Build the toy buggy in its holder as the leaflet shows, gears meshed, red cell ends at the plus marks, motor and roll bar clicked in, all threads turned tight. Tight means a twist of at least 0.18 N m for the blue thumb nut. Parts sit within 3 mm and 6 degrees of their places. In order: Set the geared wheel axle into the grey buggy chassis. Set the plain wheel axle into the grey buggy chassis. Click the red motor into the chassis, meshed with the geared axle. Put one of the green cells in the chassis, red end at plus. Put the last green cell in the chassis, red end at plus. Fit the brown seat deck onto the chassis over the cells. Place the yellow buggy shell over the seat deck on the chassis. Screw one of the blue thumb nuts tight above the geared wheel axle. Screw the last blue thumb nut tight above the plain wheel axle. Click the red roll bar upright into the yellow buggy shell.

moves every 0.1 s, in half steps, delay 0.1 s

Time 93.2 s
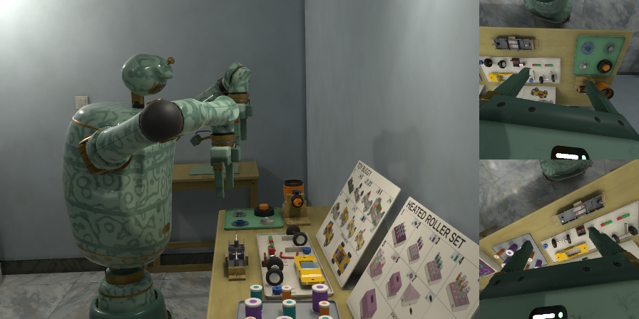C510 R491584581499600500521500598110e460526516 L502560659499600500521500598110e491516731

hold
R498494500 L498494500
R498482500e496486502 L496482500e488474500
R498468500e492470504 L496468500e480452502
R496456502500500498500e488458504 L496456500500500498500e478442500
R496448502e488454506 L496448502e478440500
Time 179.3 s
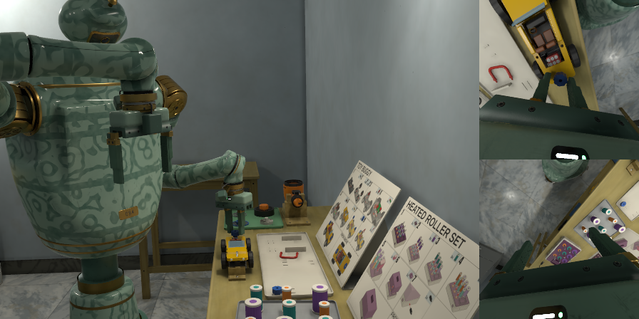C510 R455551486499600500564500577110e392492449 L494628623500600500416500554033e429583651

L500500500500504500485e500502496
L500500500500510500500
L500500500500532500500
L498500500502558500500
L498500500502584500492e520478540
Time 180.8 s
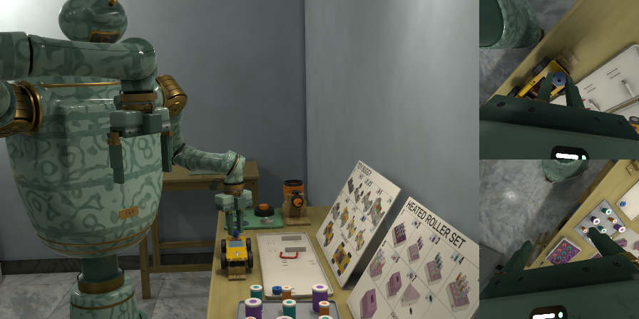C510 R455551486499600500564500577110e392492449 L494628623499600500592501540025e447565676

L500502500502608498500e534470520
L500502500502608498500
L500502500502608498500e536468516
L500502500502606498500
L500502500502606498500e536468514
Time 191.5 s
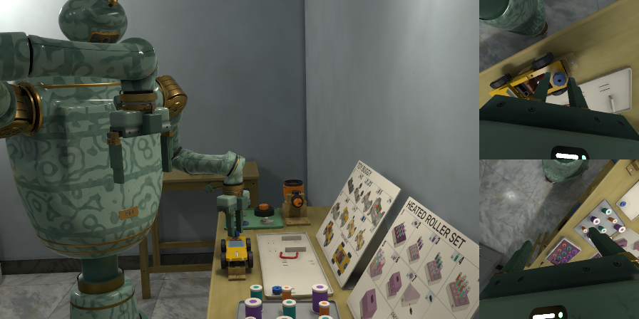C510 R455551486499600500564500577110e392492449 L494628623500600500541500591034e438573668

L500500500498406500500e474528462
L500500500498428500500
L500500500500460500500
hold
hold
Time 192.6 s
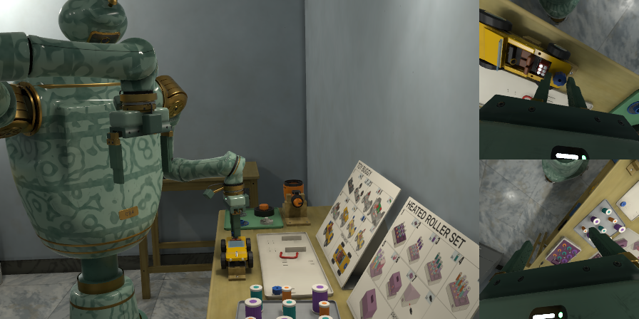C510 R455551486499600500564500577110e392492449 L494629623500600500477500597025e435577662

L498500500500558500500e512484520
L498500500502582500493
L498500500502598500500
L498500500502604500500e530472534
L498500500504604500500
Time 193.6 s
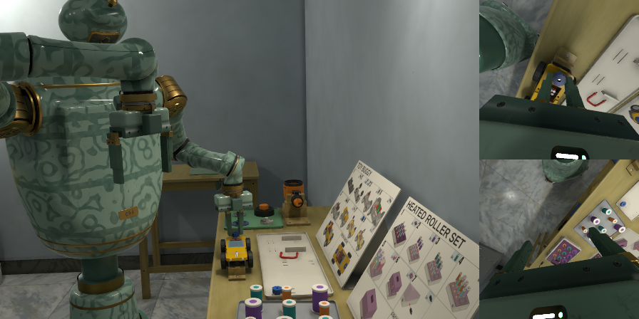C510 R455551486499600500564500577110e392492449 L494629623500600500599500511025e450562678

L498502500502604498500e534468518
L498502500502604498500
L498502500502604500500e536470512
L498502500502604500500
L498502500500604500500
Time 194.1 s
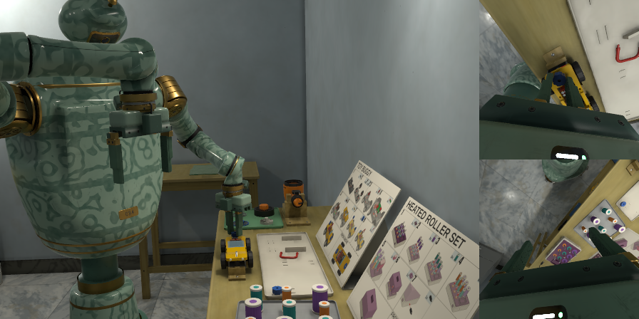C510 R455551486499600500564500577110e392492449 L494629623500600501563501422025e461552683

L498502500500604500500e540466508
L498502498500602500500
L498502498500594498500
L498502498500582500500e530476500
L496502498500564500500
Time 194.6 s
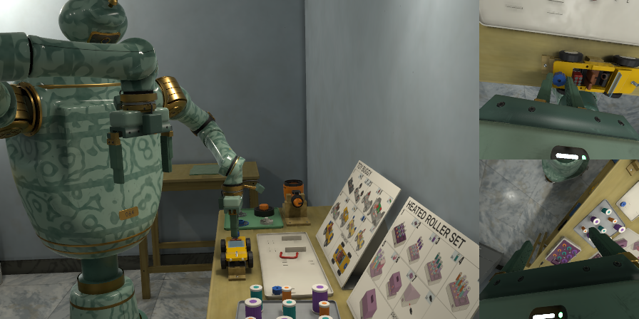C510 R455551486499600500564500577110e392492449 L494629623500600500475500403025e471543684

L496502498500548500500
L496502498500536500500
L496502496500526502500
hold
L498502496498504502500
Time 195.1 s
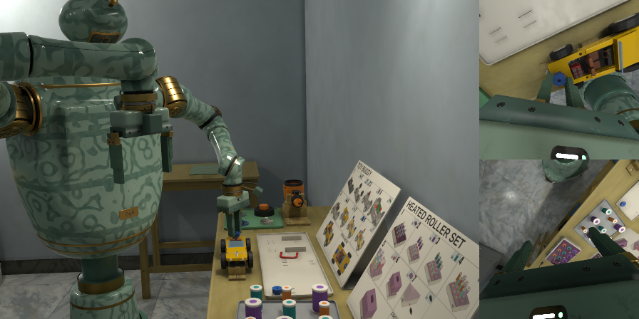C510 R455551486499600500564500577110e392492449 L494629623500600501441501419025e476540683

hold
hold
L496502496498506500500
L496502496498510500500
hold
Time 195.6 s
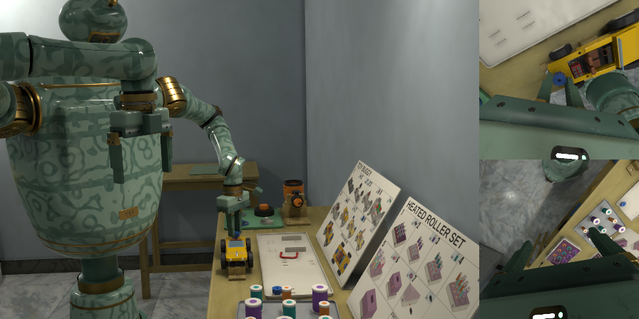C510 R455551486499600500564500577110e392492449 L494629623501600501439501421025e476540684

hold
L500498500500500500500
hold
hold
hold
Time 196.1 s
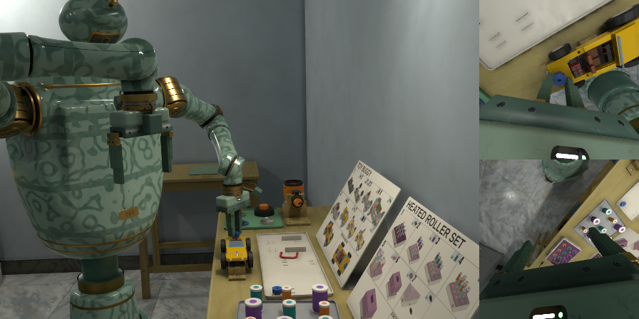C510 R455551486499600500564500577110e392492449 L494629624501600501438501422025e476539684

L500500498500500500510
hold
hold
L500498500
hold
L498488496e492504502
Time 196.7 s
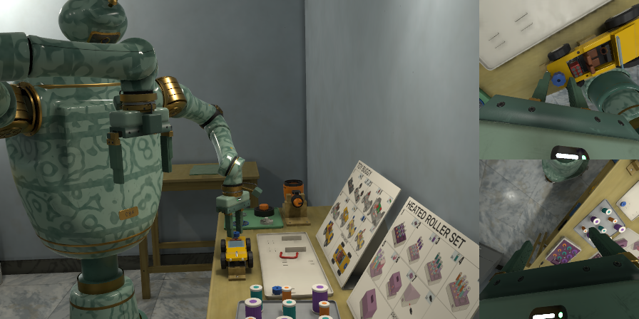C510 R455551486499600500564500577110e392492449 L494629623501600501438501422035e476539683

L500472488498500502500e484510502
L510468460498482502500e520516486
L522472430500458500500e564526462
L531478418502442500500e564550448
L531488420500436500500e524586444
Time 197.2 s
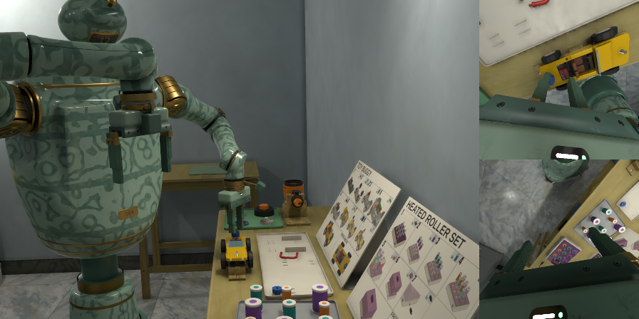C510 R455551486499600500564500577110e392492449 L497622612500600501455501411035e484547677

L529496420498432500500e510598436
L529498410498420500500e527586420
L535498398498408498500
L541498392498400498500
L539496390496398500500
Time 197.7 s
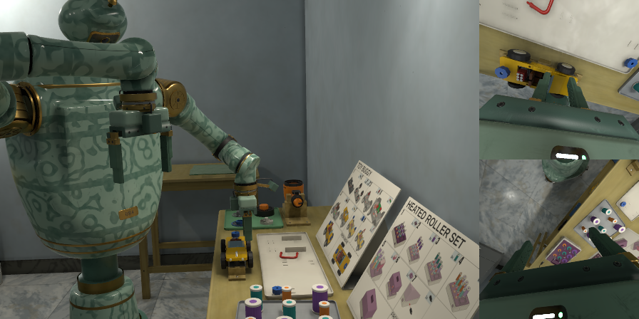C510 R455551486499600500564500577110e392492449 L506622587500600501529501404035e491569654

L537496390496400500500e527546386
L537498388498402498500e523538382
L539508390498408498500e515528384
L537520396496418498500e501522390
L527540422496444500500
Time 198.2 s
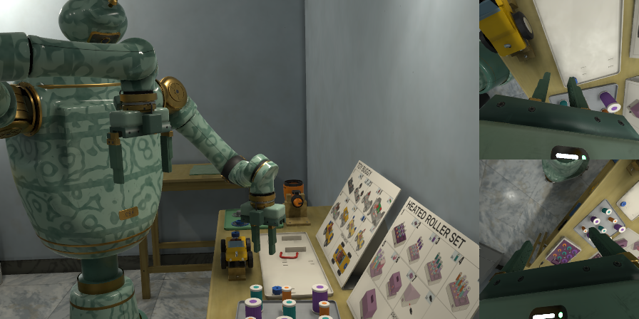C510 R455551486499600500564500577110e392492449 L516623556500600501593501463035e497579622

L516556456498476500500
L508550482498492498500
L504534496
L502520502
L500506502
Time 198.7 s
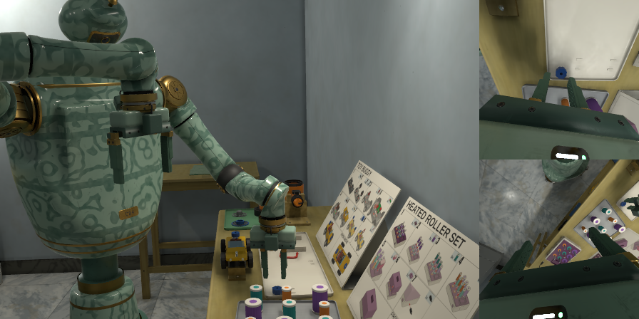C510 R455551486499600500564500577110e392492449 L519635547500600501598501481035e494581614

hold
hold
hold
L502498500500486500500
L504496498500472500500
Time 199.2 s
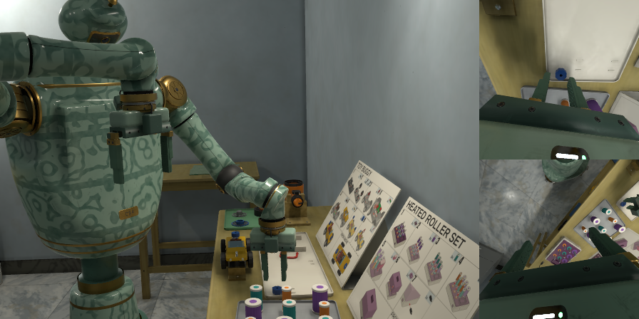C510 R455551486499600500564500577110e392492449 L519635547500600500599500485035e493582614

L504498498498470500500
L504500500500474500500
L502500502500484502500
L500498500
L500498500500500500500
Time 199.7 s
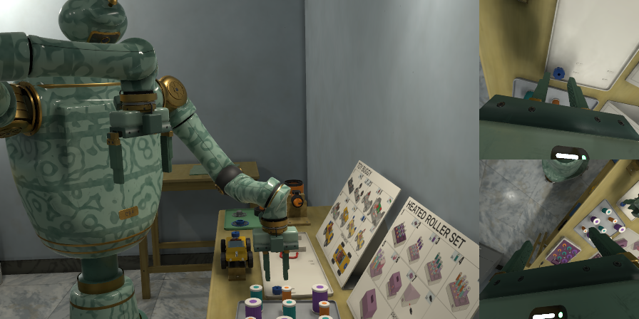C510 R455551486499600500564500577110e392492449 L520635547499600500600501503035e493582614

hold
hold
L498508500
L498518500
L500526500
L500530498
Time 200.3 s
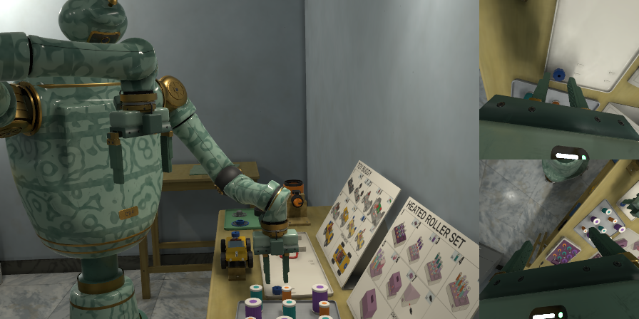C510 R455551486499600500564500577110e392492449 L520638547499600500600501503035e492582613

L498524498
L498514500
L500506502
hold
hold
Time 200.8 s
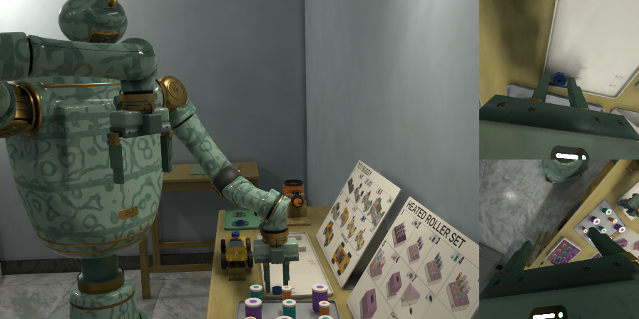C510 R455551486499600500564500577110e392492449 L520642547499600500600501503035e491583613

hold
L500498500500500500484
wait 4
L498500500500500500493
hold
L500500502500500500504
hold
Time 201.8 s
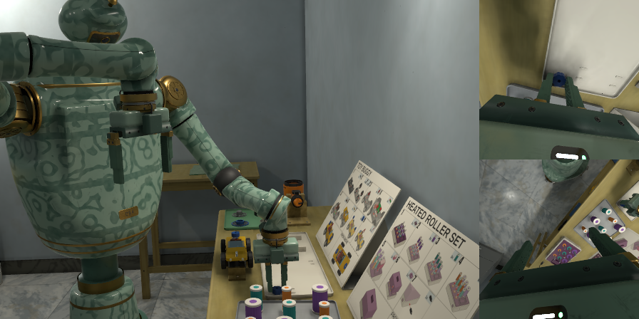C510 R455551486499600500564500577110e392492449 L520642547499600500600501503025e491583613

hold
hold
L500482500
L498460502
L492430510
L482412522500494502500
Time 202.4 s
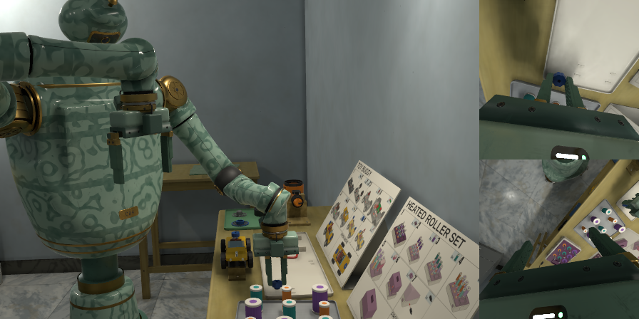C510 R455551486499600500564500577110e392492449 L519633547500600500600500503025e493582615

L466422548500460502500
L452448572502424502500e494498572
L445476582502406502500e483498582
L445494580500402502500e479494584
L447500578500402502500e473490584
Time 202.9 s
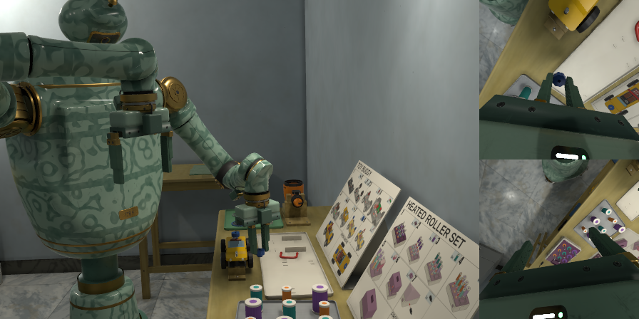C510 R455551486499600500564500577110e392493449 L508621565500600500577500564025e491580634

L447502578500404502500e469486582
L454500570500416502500e468484574
L460500560500432502500e470484564
L470502544500454502500e478488546
L482502526500474500500e486492528
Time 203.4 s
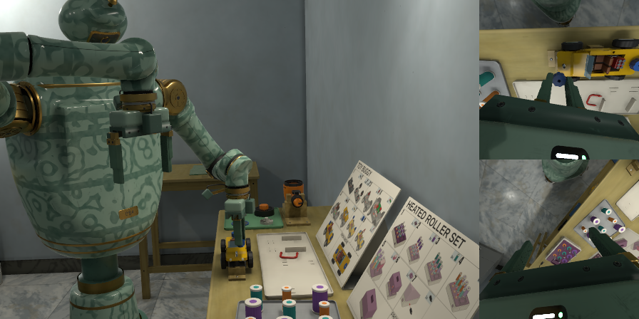C510 R455551486499600500564500577110e392493449 L497621582500600500517500599025e483577652

L492500512e494496512
hold
hold
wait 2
L498502500500494500500
L496506498500486500500
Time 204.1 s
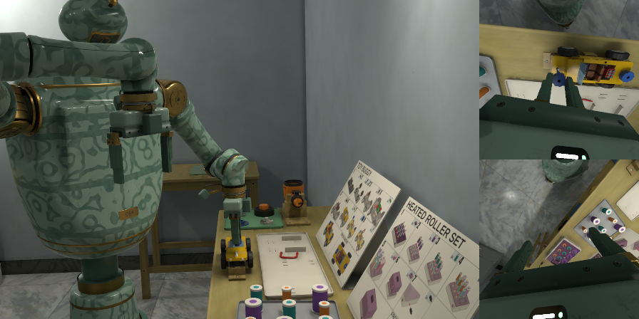C510 R455551486499600500564500577110e392493449 L496621584500600500512500599025e482576654

L494508498500482502500
L494508498498486500500
L498510498
L500510500500500500500
L500510502
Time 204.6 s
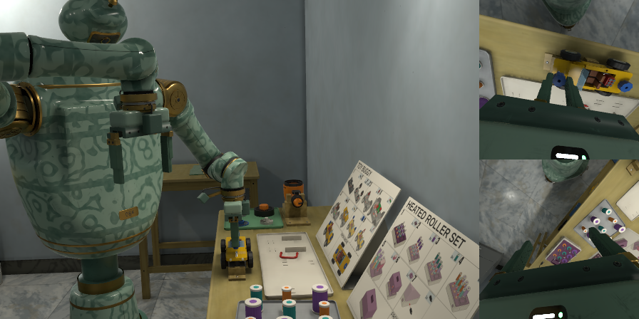C510 R455551486499600500564500577110e392493449 L495624583500600500501500600025e480578653

L498510500
L500512500
L500512500
L498510500
L500506500
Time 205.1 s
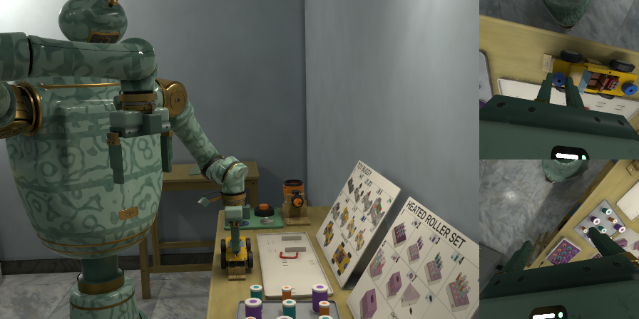C510 R455551486499600500564500577110e392493449 L495627583500600500502500600025e478579653

L500504500
L500502500
hold
hold
L500502500500528500500e498500502
L500502500500560500500
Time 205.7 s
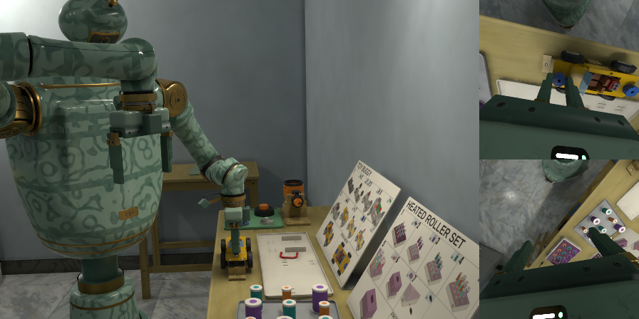C510 R455551486499600500564500577110e392492449 L495627583500600500504500600025e478579653

L500502500500588500500
L500502500500606500500e522484506
L500500500502614498500
L500500500502616498500
L500500502502616498500e520484504
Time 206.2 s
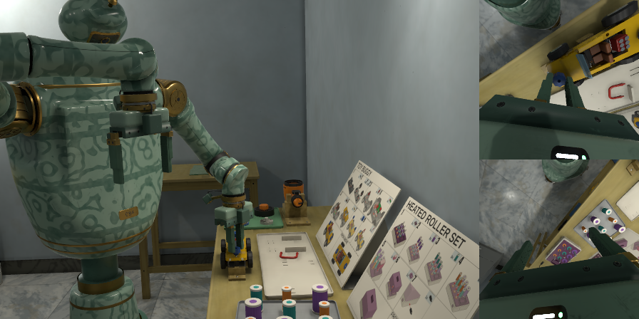C510 R455551486499600500564500577110e392493449 L495627583500600500582500557025e484574655

L500500502502614498500
L500502502502614498500
L500502502502616498500e516486502
L500502502502616498500
L500502502502614498500
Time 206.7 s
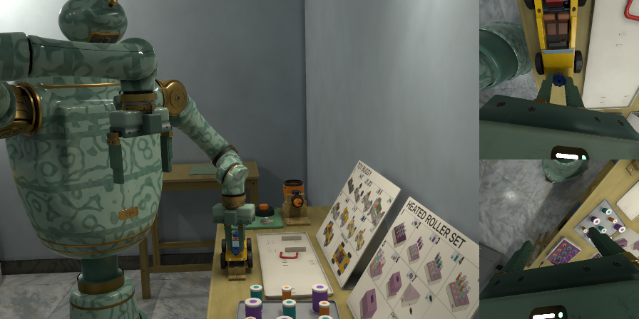C510 R455551486499600500564500577110e392492449 L495627583500600500588500453025e490570655

L500502502502614498500e512488500
L500502502500616498500
L500502502500616498500
L500502502500614498500e512490500
L498502502502614500500
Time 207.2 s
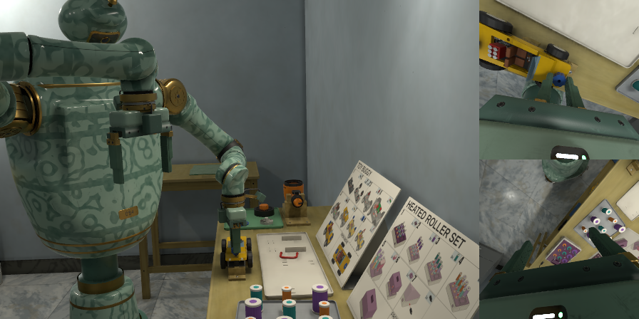C510 R455551486499600500564500577110e392492449 L495627583500600500499500400025e494566655

L498502502502616500500
L500502502502614498500e508490500
L500502502502614498500
L500502502502616498500
L500502502502612498500e510492498
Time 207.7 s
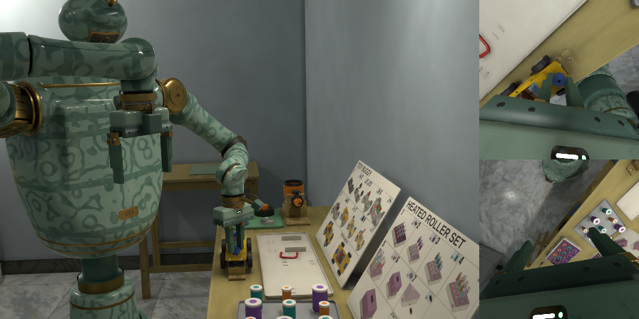C510 R455551486499600500564500577110e392492449 L495627583500600500411500455025e497562655

L500502504502594500500
L500502504502572500500
L500502502502542498500
hold
hold
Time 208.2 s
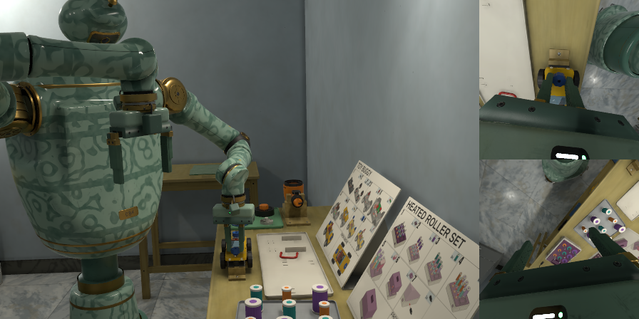C510 R455551486499600500564500577110e392492449 L495627583500600500402500520025e499561655

hold
L500500500500500500500
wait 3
L500500502500486498510
L500500504500466500509
L500500502500434500500
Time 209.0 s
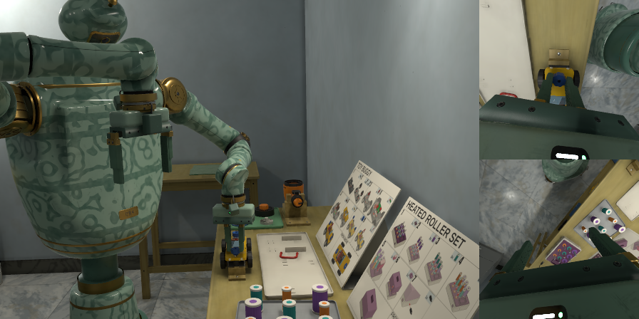C510 R455551486499600500564500577110e392492449 L495628583500600500401500513035e498561655

L500500500500406500500
L500500500498392500500
L500500500498390500500e486514502
L500500500500390500500
L498500500500390500500
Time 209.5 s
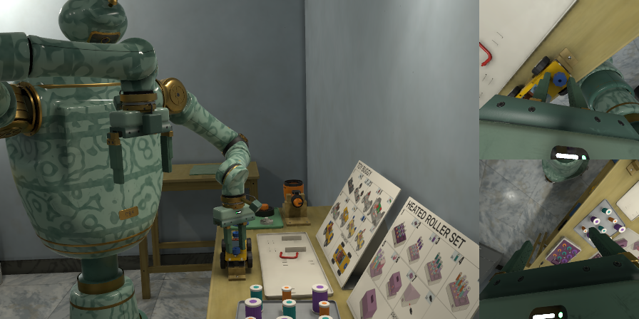C510 R455552486499600500564500577110e392493449 L495628583500600500430500429034e496564655

L500498500500390500500e486512500
L500498500498390500500
L498500500498390500500
L500500500500390500500
L500500500500390502500e484516498
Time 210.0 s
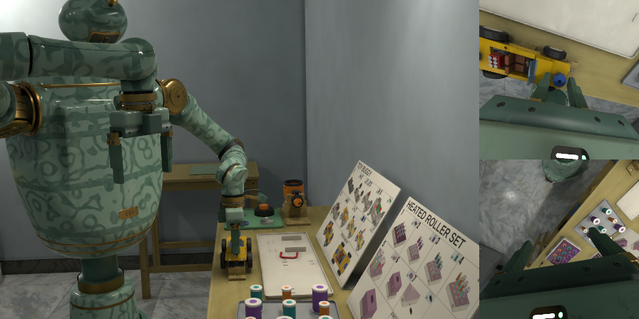C510 R455551486499600500564500577110e392492449 L495628583500600500527500404034e493567656

L500500498498390500500
L500500500500390500500
L500498500500390500500e484516498
L500500500498390500500
L498500500498390500500
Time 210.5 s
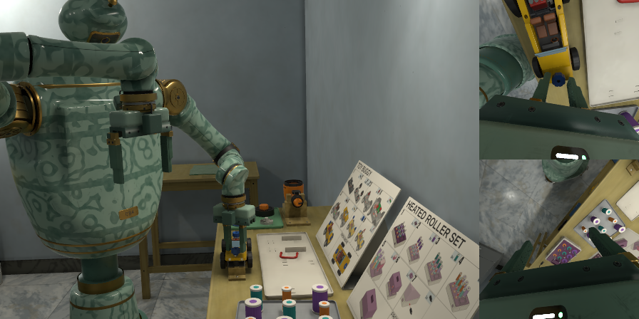C510 R455551486499600500564500577110e392492449 L495628583500600500597500476034e488571655

L498498500500390502500e480516496
L500498500498390502500
L500500500498390500500
L500500500500388500500e478520494
L500500500500388500500
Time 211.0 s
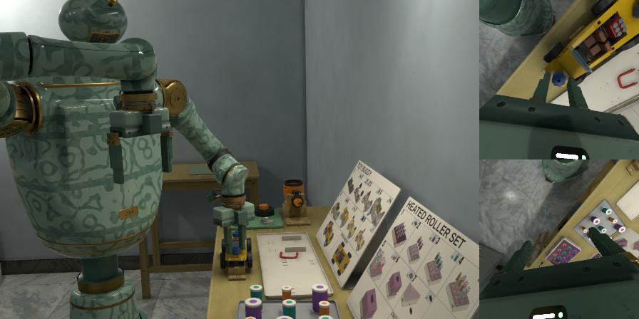C510 R455551486499600500564500577110e392492449 L495628583500600500569500572034e482575654

L500500500498390500500e474520494
L500498500498390500500
L498500500498394500500e474518492
L500500500498408500500
L500498500500428500500
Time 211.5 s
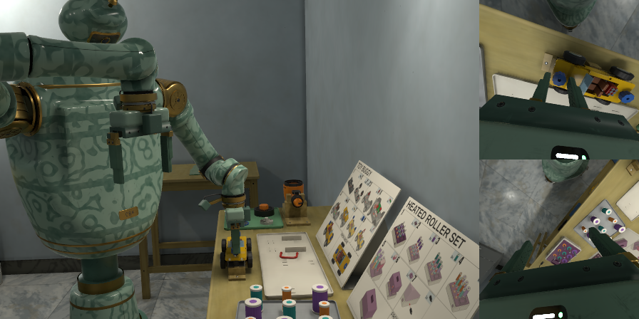C510 R455551486499600500564500577110e392493449 L495628583500600500474500597034e476580653

L500498500500460500500
L500500500
L500500500500498500500
hold
hold
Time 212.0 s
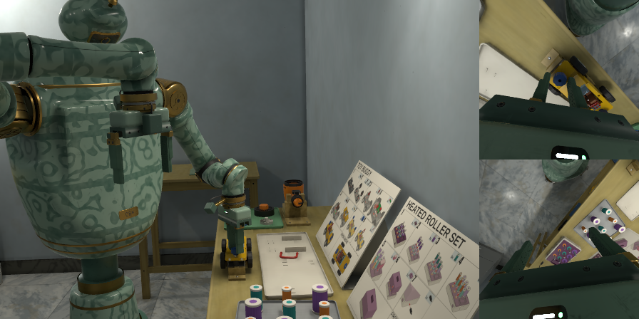C510 R455551486499600500564500577110e392493449 L495628583500600500450500587034e475581652

L498500500500504500485
L498500500500510500500e496502500
L500500500500532500500e502498502
L500500502500558500500
L500500502502586500492
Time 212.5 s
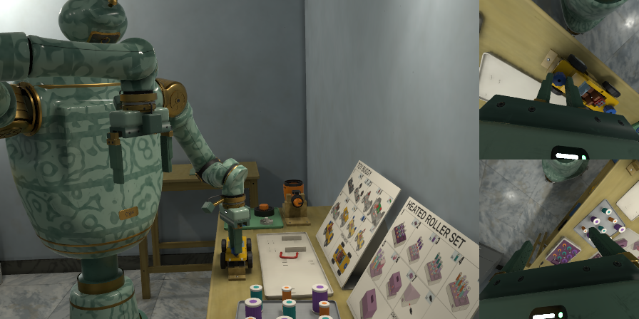C510 R455551486499600500564500577110e392492449 L495628583500600500473500596025e476580653

L500500500502606500500e526482508
L500500502502614500500
L498500502502616498500
L498500502502616498500e524484504
L500500502504616498500
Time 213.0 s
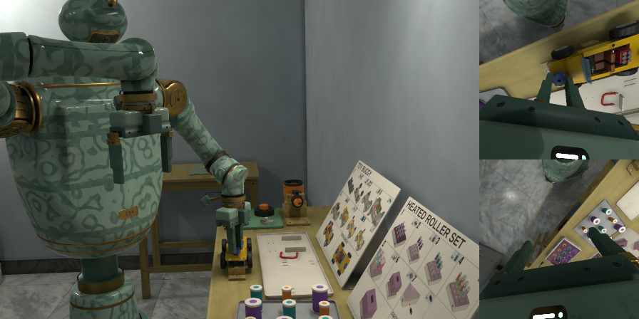C510 R455552486499600500564500577110e392492449 L495628583500600499571501571025e483574655

L500500502504618498500e522486500
L500500502502618498500
L500500502502616498500
L500500502502616498500e516486500
L502502502502616498500
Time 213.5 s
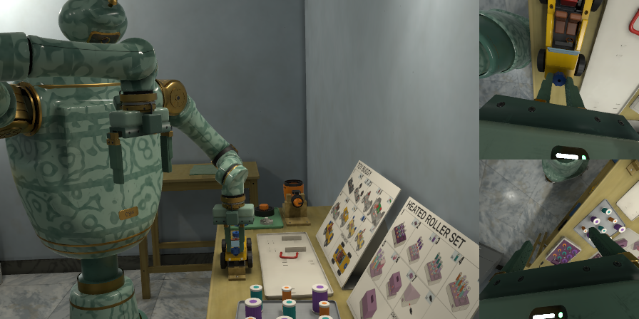C510 R455551486499600500564500577110e392492449 L494628583499600500595501468025e489570655

L502502502502616498500
L502500502500616498500e514488502
L502502502500616498500
L500502502500616498500
L500500502500616498500
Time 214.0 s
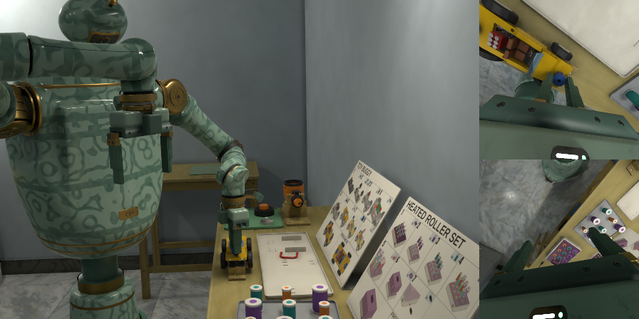C510 R455551486499600500564500577110e392492449 L495628583499600500514501401025e494566655

L500500502500616498500e508490502
L500500502500616498500
L498500502500616500500
L500500502500616500500
L500500502500616500500
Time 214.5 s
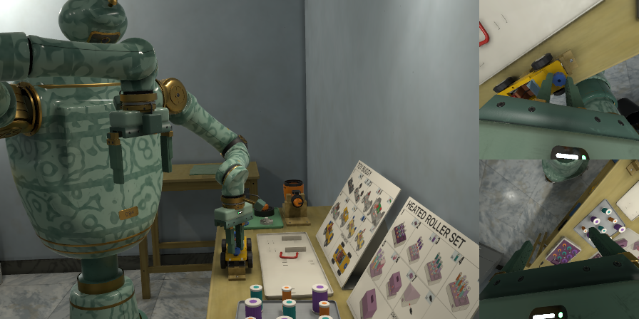C510 R455551486499600500564500577110e392492449 L495628583499600500418500443025e497563655

L500500502502612498500e506494498
L498500502502596498500
L498500502500574500500
L500500502500542500500
hold
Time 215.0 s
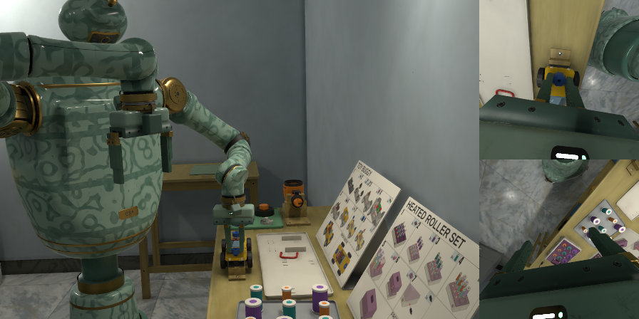C510 R455551486499600500564500577110e392492449 L495628583500600500402500518025e499561655

hold
L500500502500486500510
L498500500500466500508
L498500500500434500500
L500500500500406500500e488514500
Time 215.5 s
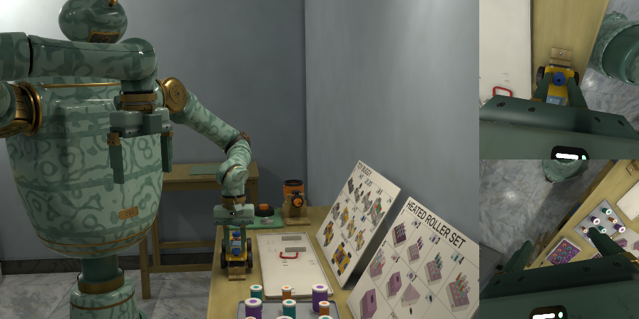C510 R455551486499600500564500577110e392492449 L495628583500600500400500492033e498561655

L500500500500392500500
L498500500500390500500
L500498498498390500500
L500498500498390500500e486512502
L500500500500390500500
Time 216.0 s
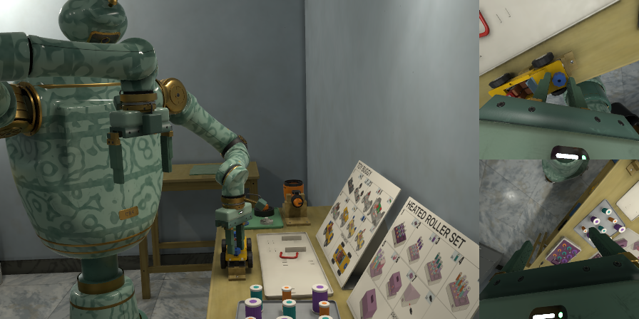C510 R455551486499600500564500577110e392492449 L495628583500600500457500410033e495564655

L498500500500390500500
L500500500498390500500
L500498500498390500500e484514502
L498500500500390502500
L500500500500390502500
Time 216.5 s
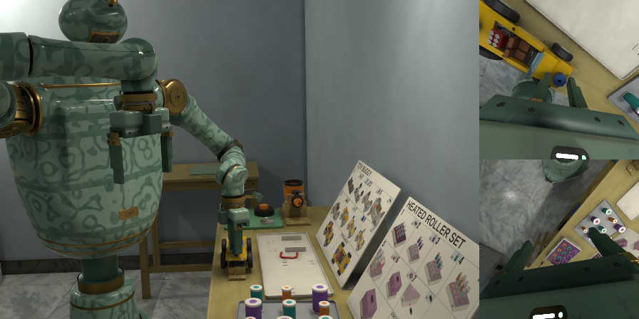C510 R455551486499600500564500577110e392493449 L495628583499600500557500418033e492568655

L502500500500390500500e482514500
L500498500500390500500
L498498500498390500500
L500500500498390500500e480518498
L500500500500390500500
